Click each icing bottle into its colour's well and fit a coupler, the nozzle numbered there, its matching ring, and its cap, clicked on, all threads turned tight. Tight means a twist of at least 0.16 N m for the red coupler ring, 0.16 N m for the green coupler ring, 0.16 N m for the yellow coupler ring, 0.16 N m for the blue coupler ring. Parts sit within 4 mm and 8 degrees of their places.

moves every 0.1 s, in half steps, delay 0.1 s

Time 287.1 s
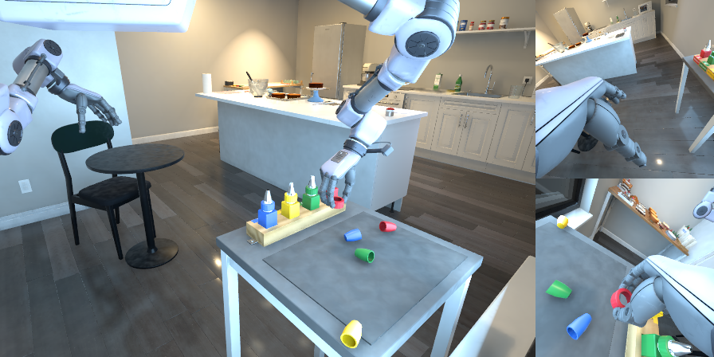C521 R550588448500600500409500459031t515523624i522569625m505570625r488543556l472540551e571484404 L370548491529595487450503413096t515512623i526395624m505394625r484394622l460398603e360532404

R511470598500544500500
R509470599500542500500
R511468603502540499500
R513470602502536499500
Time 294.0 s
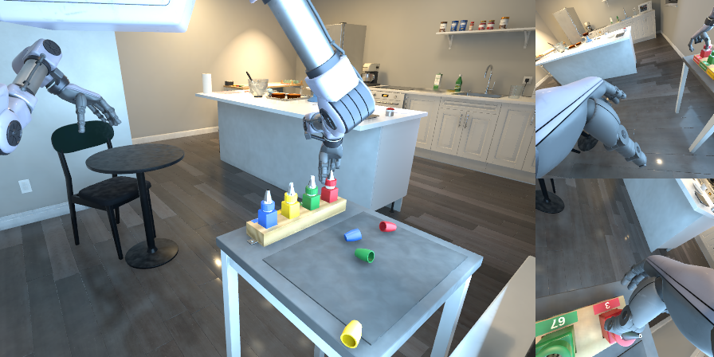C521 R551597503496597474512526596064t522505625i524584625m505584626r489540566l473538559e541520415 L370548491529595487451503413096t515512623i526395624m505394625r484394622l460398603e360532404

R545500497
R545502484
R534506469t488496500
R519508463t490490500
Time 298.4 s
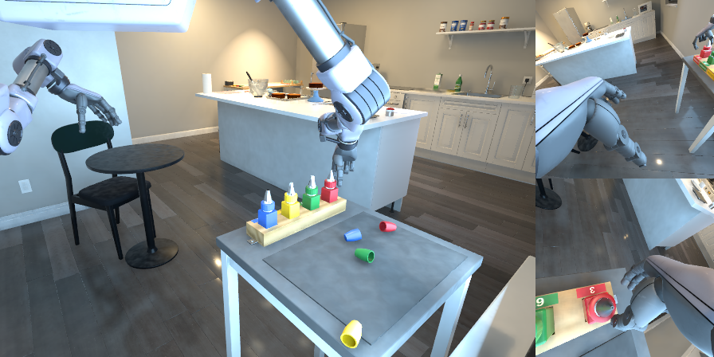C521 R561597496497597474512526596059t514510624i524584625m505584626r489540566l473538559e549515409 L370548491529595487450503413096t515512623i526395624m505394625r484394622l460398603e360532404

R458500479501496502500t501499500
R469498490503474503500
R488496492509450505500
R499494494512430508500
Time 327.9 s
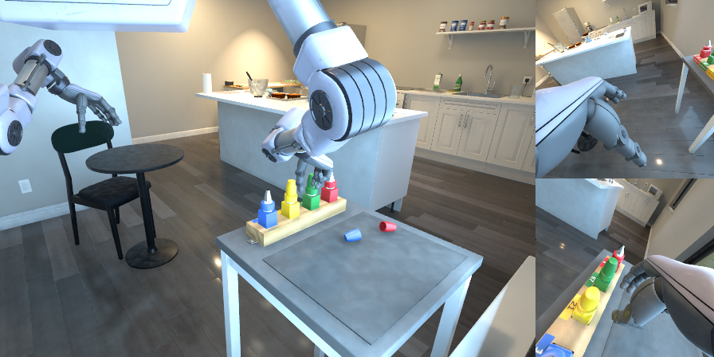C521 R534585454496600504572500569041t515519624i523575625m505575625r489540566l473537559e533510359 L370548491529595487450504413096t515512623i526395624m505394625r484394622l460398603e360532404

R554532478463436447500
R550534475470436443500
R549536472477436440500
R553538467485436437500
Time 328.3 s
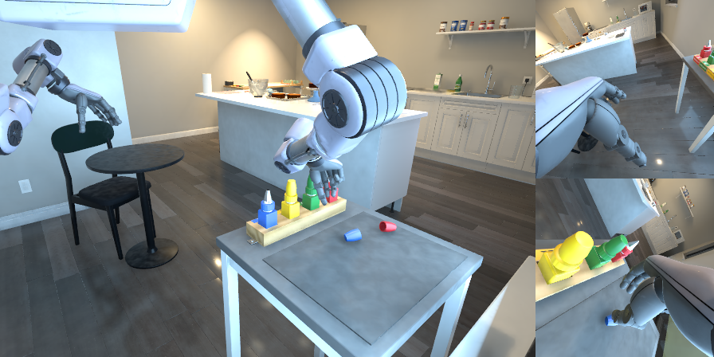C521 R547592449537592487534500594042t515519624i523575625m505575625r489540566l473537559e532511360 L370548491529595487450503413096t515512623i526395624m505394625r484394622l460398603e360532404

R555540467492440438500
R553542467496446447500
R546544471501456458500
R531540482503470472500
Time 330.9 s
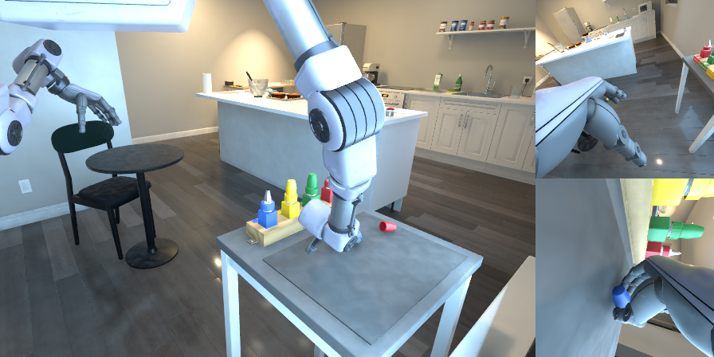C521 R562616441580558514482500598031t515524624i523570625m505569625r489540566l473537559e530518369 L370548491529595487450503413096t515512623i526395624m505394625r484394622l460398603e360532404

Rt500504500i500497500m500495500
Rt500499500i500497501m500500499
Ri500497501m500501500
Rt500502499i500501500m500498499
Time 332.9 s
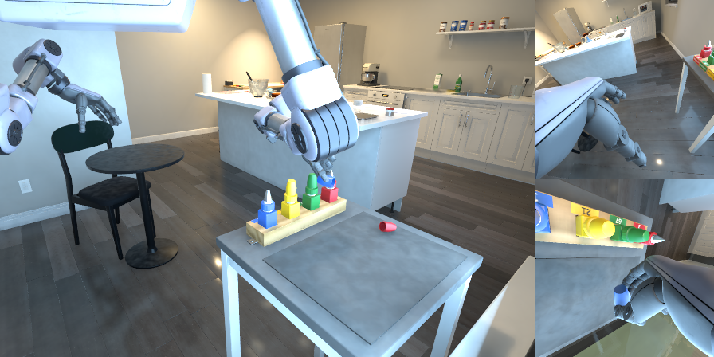C521 R538573445536563431526564572024t515527624i522567625m505566625r488543556l473539552e532523384 L370548491529595487450504413096t515512623i526395624m505394625r484394622l460398603e360532404

R448486510476484574500l500501499
R444492507482478578500
R440494507489476584500
R438496508495472588500
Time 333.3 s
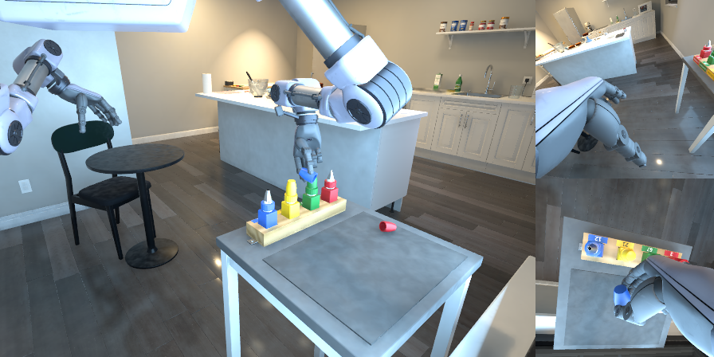C521 R525571447513564424477576560024t515527624i522567625m505566625r488543556l472540551e557505395 L370548491529595487450503413096t515512623i526395624m505394625r484394622l460398603e360532404

R437498511503470589500
R435502512510468585500
R435502512517468582500
R441508511519472572500
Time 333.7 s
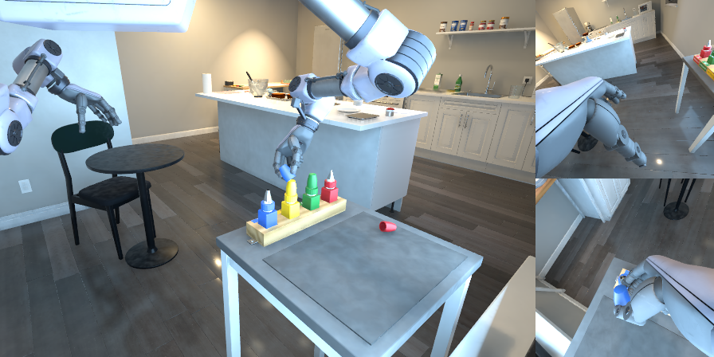C521 R511571448490567426425544549024t515527624i522567625m505566625r488543556l472540551e560503401 L370548491529595487450503413096t515512623i526395624m505394625r484394622l460398603e360532404

R453516508517478558500
R471526504513484544500
R487532501509490531500
R498524501506494517500
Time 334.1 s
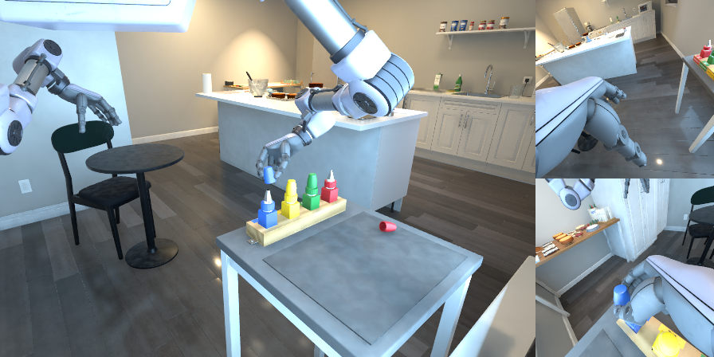C521 R502575450475568431408505539024t515527624i522567625m505566625r488543556l472540551e551513402 L370548491529595487450503413096t515512623i526395624m505394625r484394622l460398603e360532404

hold
hold
R500500500
R500502500502500499500
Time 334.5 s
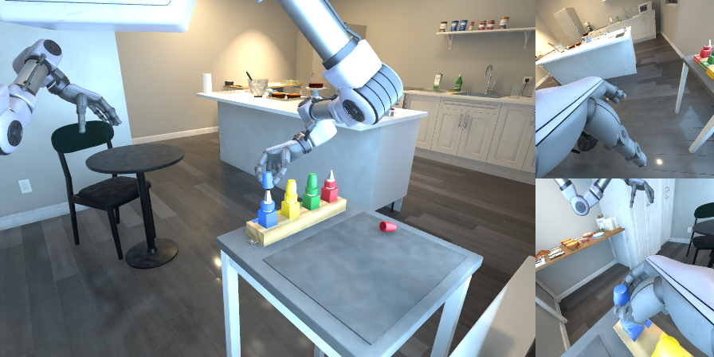C521 R502577450472568432407500537024t515527624i522567625m505566625r488543556l472540551e550514403 L370548491529595487450503413096t515512623i526395624m505394625r484394622l460398603e360532404

R500508500508500507500
R502512499516500517500
R504512498513500514500
R502510499
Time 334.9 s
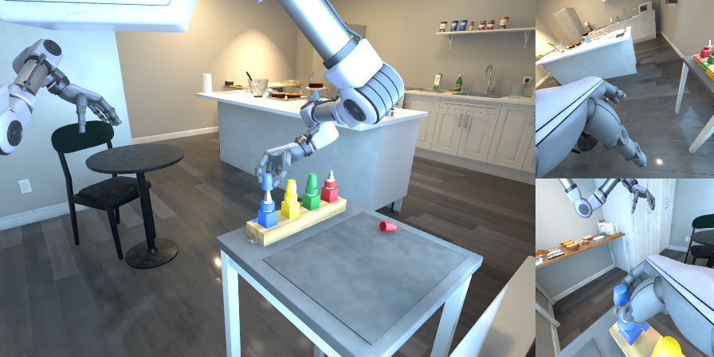C521 R502579450467571437408490537024t515527624i522567625m505566625r488543556l472540551e550513402 L370548491529595487450503413096t515512623i526395624m505394625r484394622l460398603e360532404

R500516500501500502500
R500530500
R500536500
R498532501
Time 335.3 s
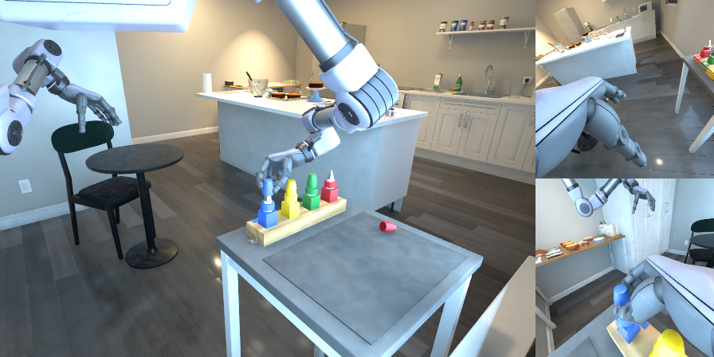C521 R502584450466570437408488537024t515527624i522567625m505566625r488543556l472540551e546517403 L370548491529595487450503413096t515512623i526395624m505394625r484394622l460398603e360532404

R500526500
R500518500
R500510500
Rt501516496m500489496
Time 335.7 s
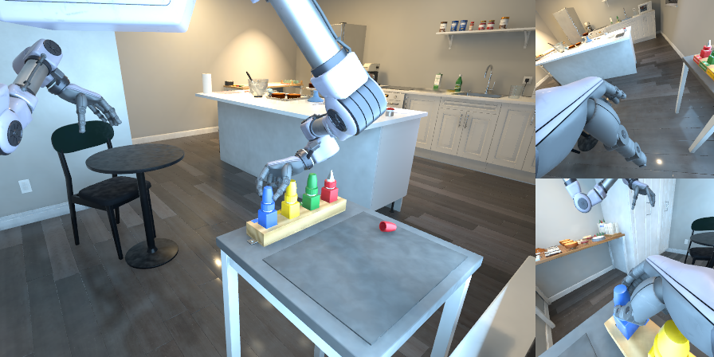C521 R502588450466570437408489537024t515527624i522567625m505566625r488543556l472540551e543520403 L370548491529595487450503413096t515512623i526395624m505394625r484394622l460398603e360532404

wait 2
Rt501510498i500496499m500494498
Rt500502500i500499500m500499500
Rt500499500i500501500m500501500
hold
Ri500501500m500501500
Rt500499500i500501500m500501500
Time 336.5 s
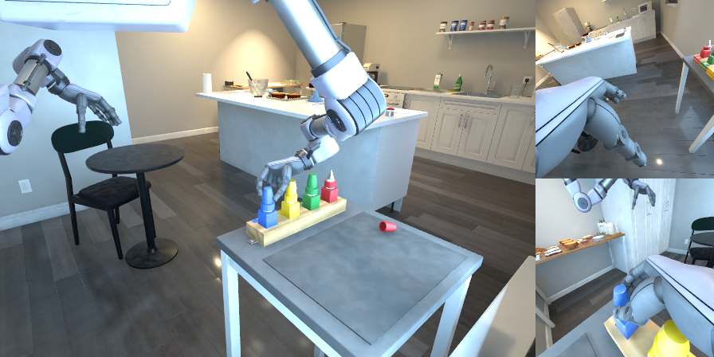C521 R502588450467571438408489537028t515525624i522568625m505568626r488543556l472540551e543520403 L370548491529595487450503413096t515512623i526395624m505394625r484394622l460398603e360532404

Rt500496500i500505500m500504500
Rt500493500i501507500m500508500r500498504l500499503
Rm500506500r500499505l500499504
Rt500497500i500502500r500499505l500499504
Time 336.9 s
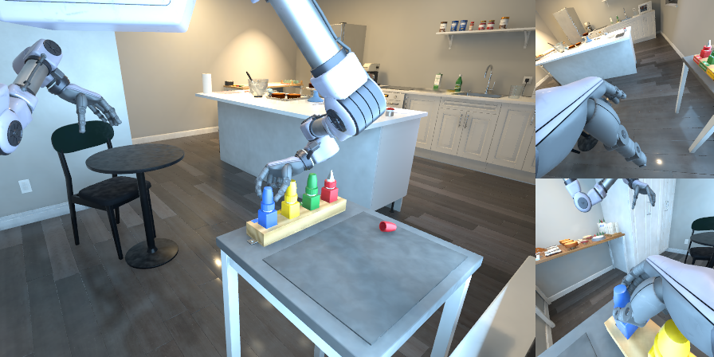C521 R502588450467571438408489537038t515521624i523574625m505573626r488541558l472539552e543520403 L370548491529595487450503413096t515512623i526395624m505394625r484394622l460398603e360532404

Rr500499506l500499505
Rr500499505l500499504
Rr500499504l500499504
hold
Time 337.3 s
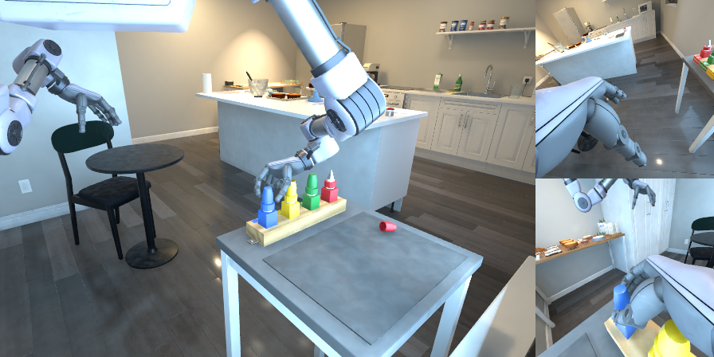C521 R502588450467571437408489537041t515519624i523575625m505575626r489540565l473538558e543520403 L370548491529595487450503413096t515512623i526395624m505394625r484394622l460398603e360532404

R502492504
R505476506
R508458512
R509444516
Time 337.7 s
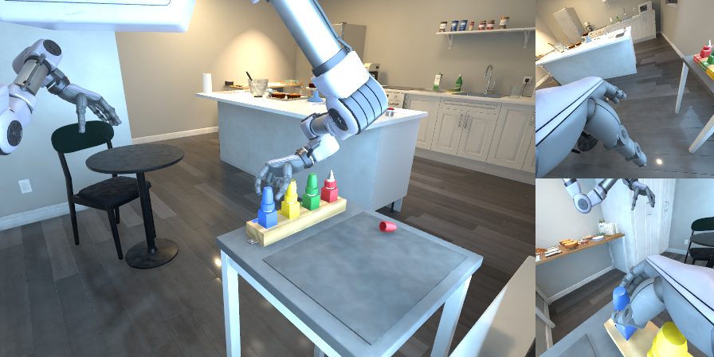C521 R503585451467571437408489537041t515519624i523574625m505575626r489540566l473538559e547517404 L370548491529595487450503413096t515512623i526395624m505394625r484394622l460398603e360532404

R507438515
R506444508
R503462501
R500480500
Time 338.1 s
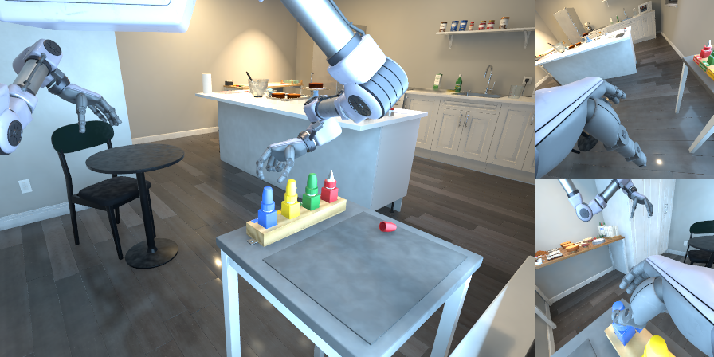C521 R504573453467571438408489536041t515519624i523574625m505575626r489540566l473538559e555509405 L370548491529595487450504413096t515512623i526395624m505394625r484394622l460398603e360532404

hold
hold
hold
B503496497
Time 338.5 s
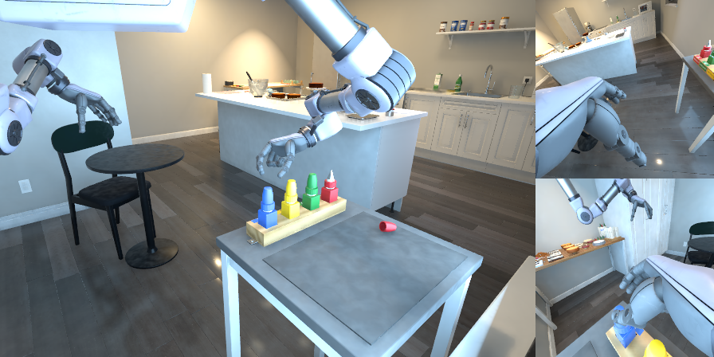C521 R504572453467571438408489537041t515519624i523574625m505575626r489540566l473538559e556508405 L370548491529595487450503413096t515512623i526395624m505394625r484394622l460398603e360532404

B509488491
B517478483
B523468476
B529459470
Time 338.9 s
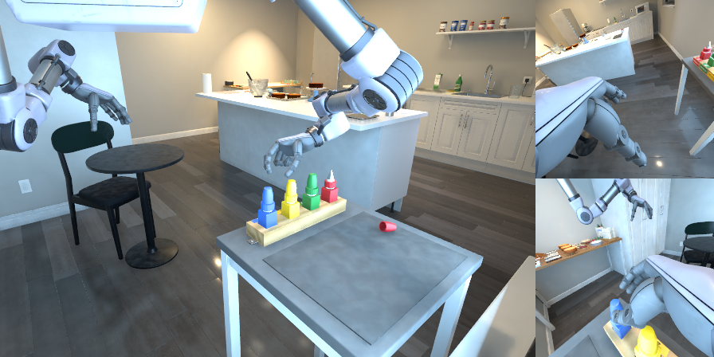C521 R513572457464570439409489541041t515519624i523574625m505575626r489540566l473538559e563508407 L381548501529595486447503415096t515512623i526395624m505394625r484394622l460398603e368532415

B534452465
B537448461
B538447460
B538446459
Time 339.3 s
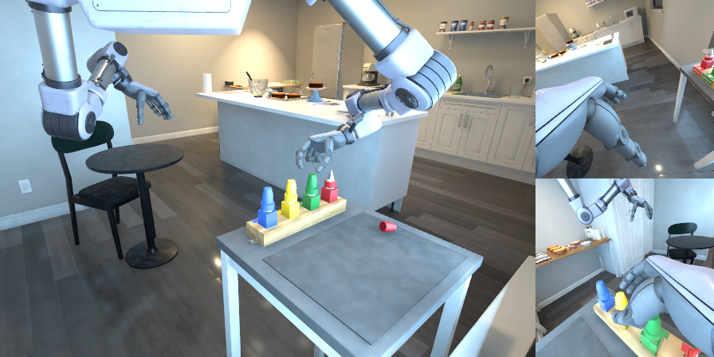C521 R539572467457570443414489550041t515519624i523574625m505575626r489540566l473538559e583508411 L413548525527595483438503422096t515512623i526395624m505394625r484394622l460398603e390532441

B537447461
B534452464
B530459469
B524466474
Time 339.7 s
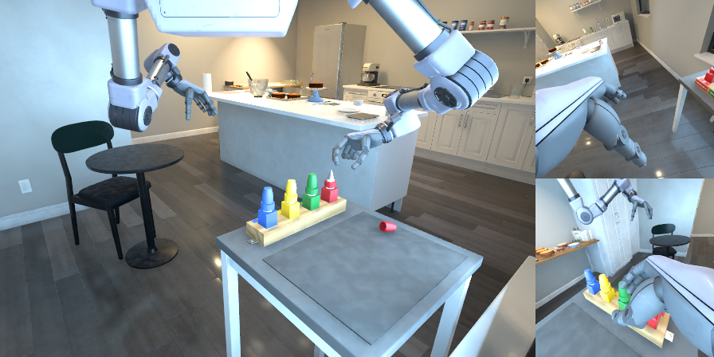C521 R566572474452571448420489559041t515519624i523574625m505575626r489540566l473538559e603508413 L446548545525595480430503429096t515512623i526395624m505394625r484394622l460398603e414532463

B518475481
B511485489
hold
hold
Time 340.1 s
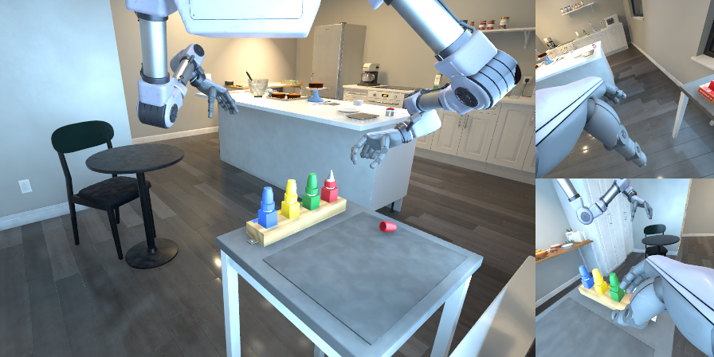C521 R575572475450571450423489562041t515519624i523574625m505575626r489540566l473538559e610508414 L459548551524595479427503432096t515512623i526395624m505394625r484394622l460398603e424532471

hold
hold
hold
hold
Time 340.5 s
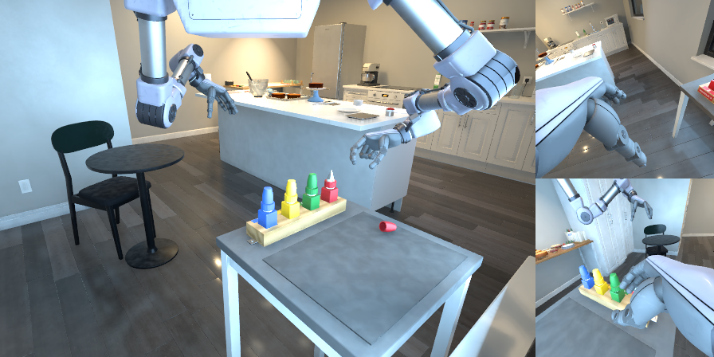C521 R575572475450571450422489562041t515519624i523574625m505575626r489540566l473538559e610508413 L458548550524595479427503431096t515512623i526395624m505394625r484394622l460398603e423532470

R507512490500504500500i500501500
R518526481497510499500
R529542467495520498500
R538554459493530499500
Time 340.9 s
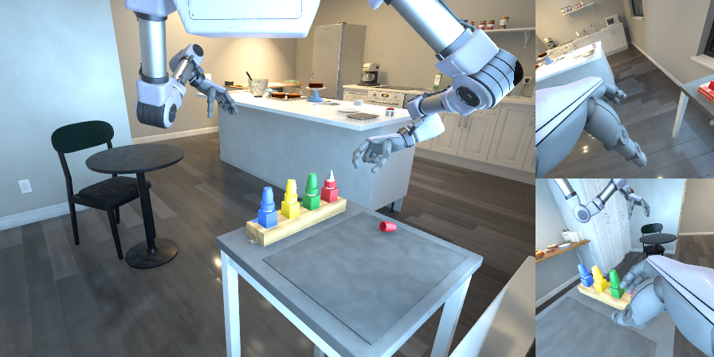C521 R578577472446570453427490568041t515519624i523575625m505575626r489540566l473538559e611507411 L458548550524595479427504431096t515512623i526395624m505394625r484394622l460398603e423532470

R543562450493540499500
R545566449490544498500
R545568449490544498500
R543568450491542500500
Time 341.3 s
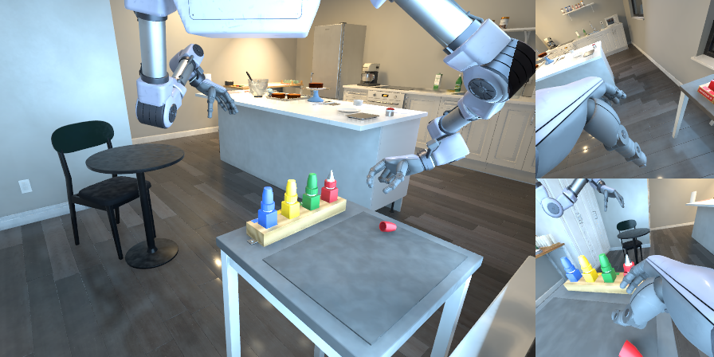C521 R587590462434568466451496587042t515519624i523575625m505575626r489540566l473538559e611504405 L458548550524595479427504431096t515512623i526395624m505394625r484394622l460398603e423532470

R537564455492534501500
R528556465494526501500
R516542482497516499500
R507532492497508499500
